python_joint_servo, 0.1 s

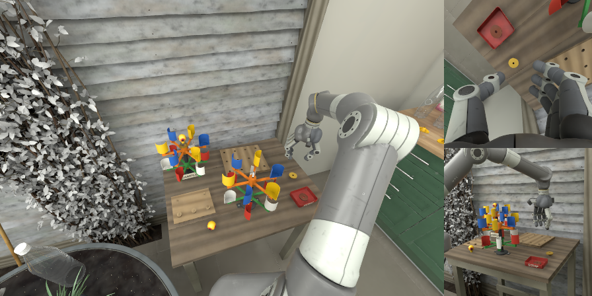R joints 36 42 21 76 -36 78 -102, 657 -252 203, -1 2 -100, 41 91 2, 54, tips 0 -39 176, 30 37 178, 0 38 178, -30 37 178. Torso joints 786. Base. Camera 23 153 842, 74 -3 -68, -4 -100 0
arm.servo_j([0.635, 0.741, 0.366, 1.318, -0.629, 1.355, -1.783])
arm.gripper.move(0.054)
arm.move_thumb(0.000, -0.039, 0.176)
arm.move_index(0.030, 0.037, 0.178)
arm.move_middle(0.000, 0.038, 0.178)
arm.move_ring(-0.030, 0.037, 0.178)
torso.move(0.786)
base.move(0.000, 0.000, 0.000)

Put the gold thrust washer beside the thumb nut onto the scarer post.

arm.servo_j([0.629, 0.836, 0.345, 1.291, -0.631, 1.255, -1.750])
arm.gripper.move(0.055)
arm.move_index(0.030, 0.037, 0.177)
arm.move_ring(-0.030, 0.037, 0.177)
